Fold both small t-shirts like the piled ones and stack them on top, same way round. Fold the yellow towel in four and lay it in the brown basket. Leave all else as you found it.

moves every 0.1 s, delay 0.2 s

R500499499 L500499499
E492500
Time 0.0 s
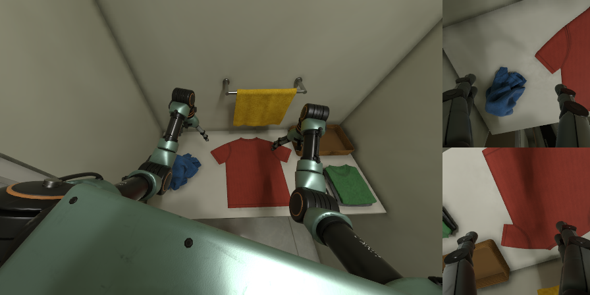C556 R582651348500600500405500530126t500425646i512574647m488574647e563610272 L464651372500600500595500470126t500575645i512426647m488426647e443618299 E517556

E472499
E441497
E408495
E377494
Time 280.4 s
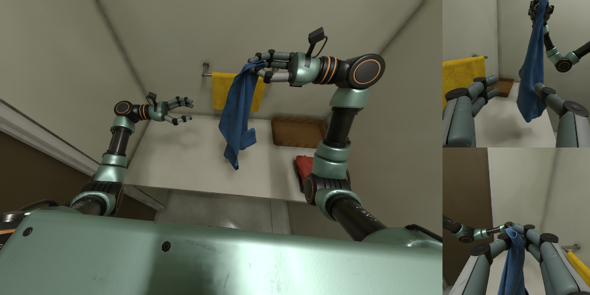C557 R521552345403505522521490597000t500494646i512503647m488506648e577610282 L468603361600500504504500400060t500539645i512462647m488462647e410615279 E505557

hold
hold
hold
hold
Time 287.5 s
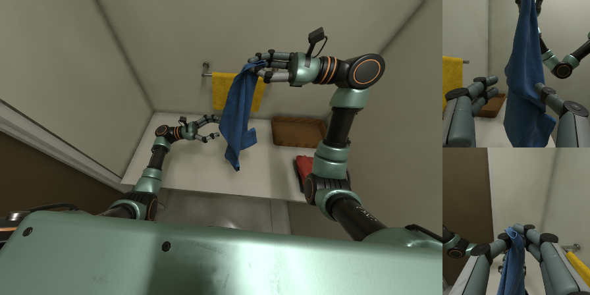C557 R521552345403505522521490597000t500494646i512503647m488506648e577610282 L496618352597476498498501400060t500539645i512462647m488462647e434624274 E505557

L512496499
L505497499
L501498499
hold
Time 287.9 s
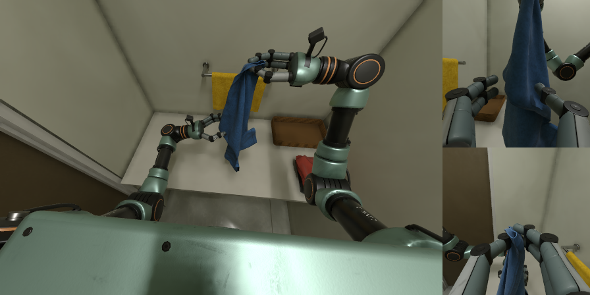C557 R521552345403505522521490597000t500494646i512503647m488506648e577610282 L502616352597476498498501400060t500539645i512462647m488462647e438625273 E505557

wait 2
Lt500496500i500504500m500504500
Lt500495500i500505500m500505500
Lt500495500i500505500
Lt500495500i500505500m500505500
Lt500495500i500505500m500505500
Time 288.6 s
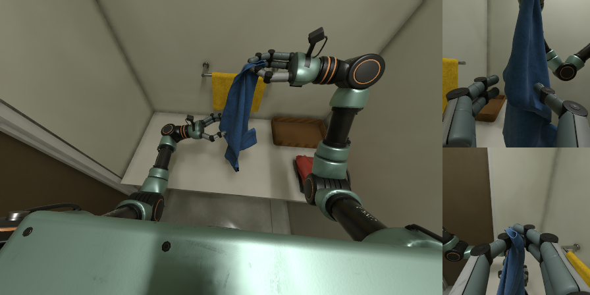C557 R521552345403505522521490597000t500494646i512503647m488506648e577610282 L502616352597476498498501400055t500537645i512464647m488464647e439625273 E505557

Lt500495500i500505500m500505500
Lt500495500i500506500m500505500
Lt500495500i500506500m500505500
Lt500495500i500506500m500505500
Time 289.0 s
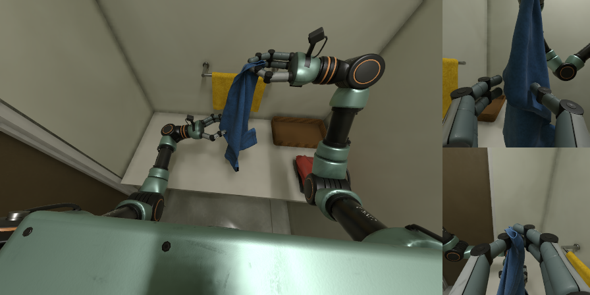C557 R521552345403505522521490597000t500494646i512503647m488506648e577610282 L502616352597476498498501400044t500531645i512470647m488470647e439625273 E505557

Lt500495500i500506500m500505500
Lt500495500i500506500m500505500
Lt500495500i500506500m500505500
Lt500495500i500506500m500505500
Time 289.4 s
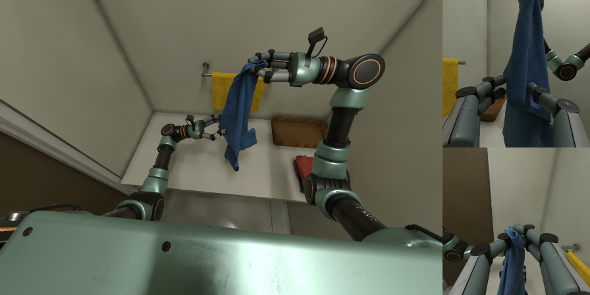C557 R521552345403505522521490597000t500494646i512503647m488506648e577610282 L502616352597476498498501400032t500525645i512476647m488475647e439625273 E505557

Lt500495500i500506500m500505500
Lt500495500i500506500m500505500
Lt500495500i500506500m500505500
Lt500495500i500506500m500505500
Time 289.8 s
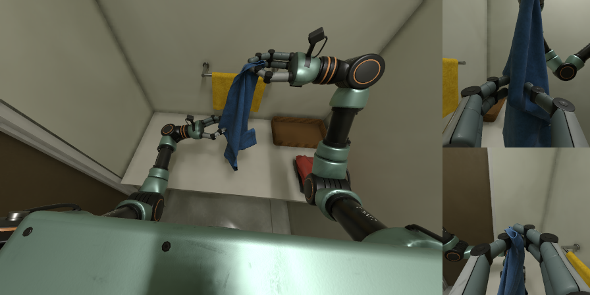C557 R521552345403505522521490597000t500494646i512503647m488506648e577610282 L502616352597476498498501400021t500519645i512483647m488481647e439625273 E505557

Lt500495500i500506500m500505500
Lt500495500i500506500m500505500
Lt500495500i500506499m500505500
Lt500495500i500506499m500505500
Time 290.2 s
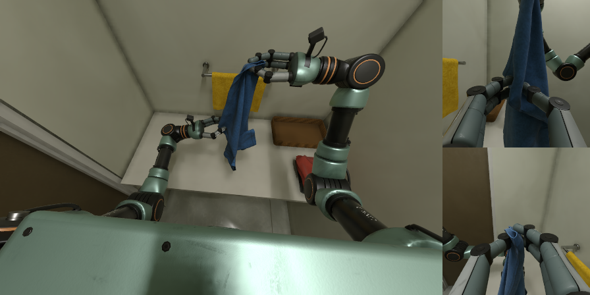C557 R521552345403505522521490597000t500494646i512503647m488506648e577610282 L502616352597476498498501400009t500514645i512490647m488486647e439625273 E505557

Lt500495500i500506500m500505500
Lt500494500i500506500m500506500
Lt500498499i500507499m500506499
Li500505498m500507499
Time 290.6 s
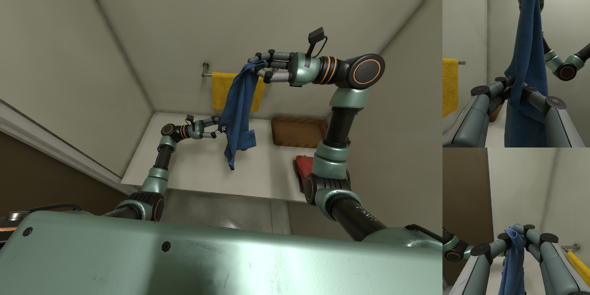C557 R521552345403505522521490597000t500494646i512503647m488506648e577610282 L502616352597476498498501400001t500510646i512493648m488491647e439625273 E505557

Lt500495498i500506498m500505499
Lt500483493i500513494m500509496
Lt500473486i500521489m500517491
Lt500466479i500528484m500523486
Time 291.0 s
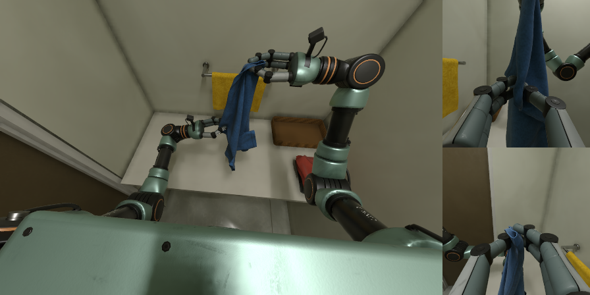C557 R521552345403505522521490597000t500494646i512503647m488506648e577610282 L502616352597476498498501400000t500512647i512495648m488495648e439625273 E505557

hold
Li500527484
hold
hold
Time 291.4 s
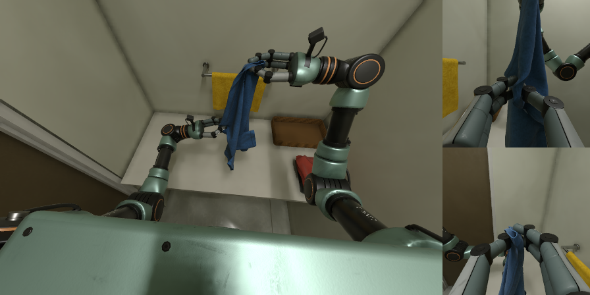C557 R521552345403505522521490597000t500494646i512503647m488506648e577610282 L502616352597476498498501400000t500508646i512495648m488496647e439625273 E505557

hold
hold
hold
hold
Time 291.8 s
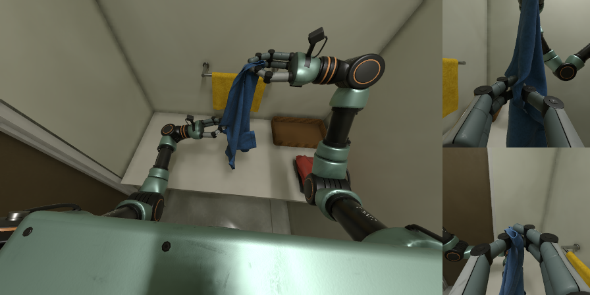C557 R521552345403505522521490597000t500494646i512503647m488506648e577610282 L502616352597476498498501400000t500508646i512495648m488496647e439625273 E505557

hold
hold
hold
hold
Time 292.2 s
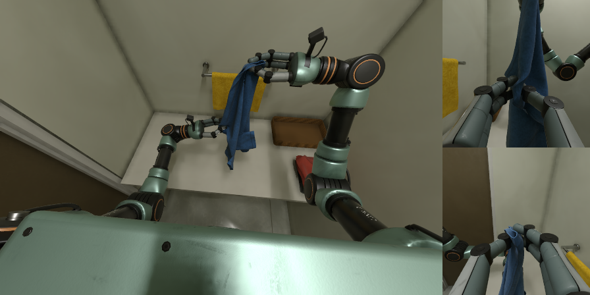C557 R521552345403505522521490597000t500494646i512503647m488506648e577610282 L502616352597476498498501400000t500508646i512495648m488496647e439625273 E505557

hold
hold
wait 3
R503502499 L495498499500500503500
R506504500499500500500 L490496500499499506500
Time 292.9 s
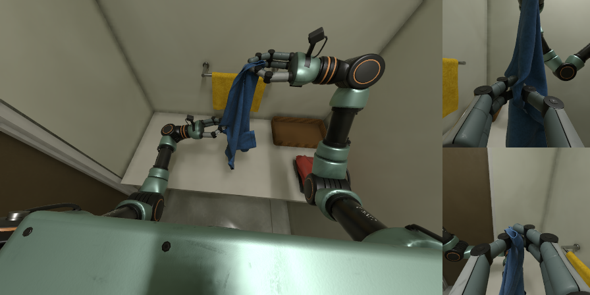C557 R521552345403505522521490597000t500494646i512503647m488506648e577610282 L502616352597476498498501400000t500508646i512495648m488496647e439625273 E505557

R509507500 L485494501499498508500
R511508500499501500500 L483492501500498510500
R512509501498501501500 L482490502500498511500
R512509501 L481488502499498511500
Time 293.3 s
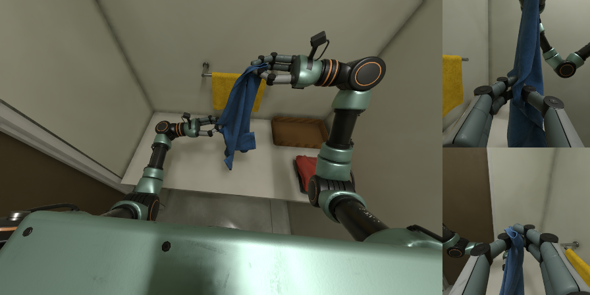C557 R524554346403505522521491597000t500494646i512503647m488506648e579610280 L498615352599485500500500400000t500508646i512495648m488496647e435625273 E505557

R511508501499500500500 L482487501499499510500
R511508501499501500500 L483486501500499509500
R511508500498501500500 L485485501500499509500
R511508500 L486484500499498509500
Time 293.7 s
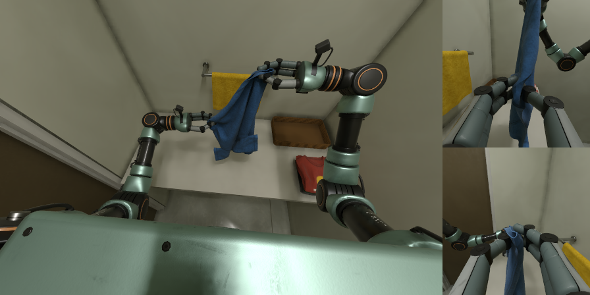C557 R529558347403505523522493597000t500494646i512503647m488506648e585611277 L490611354600500502502499400000t500508646i512495648m488496647e427623273 E505557

R511508500499500500500 L486482500499498509500
R510508501498500501500 L487481500500499509500
R510508501 L489481500500499509500
R511508501499501500500 L490480500500498509500
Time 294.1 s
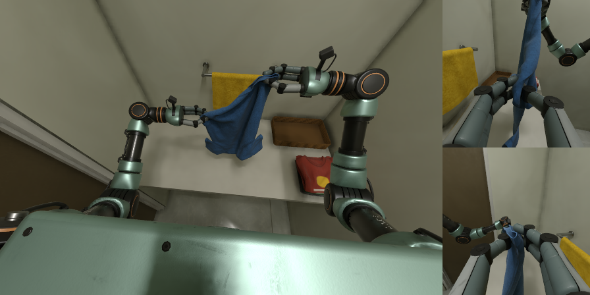C557 R533562347403505523523495597000t500494646i512503647m488506648e589611274 L484605355599513505505499400000t500508646i512495648m488496647e420621275 E505557

R511508501499501500500 L492479500499498510500
R511508500 L494478499499499510500
R512508500498500500500 L495478499500499510500
R512508501 L496479500500498510500
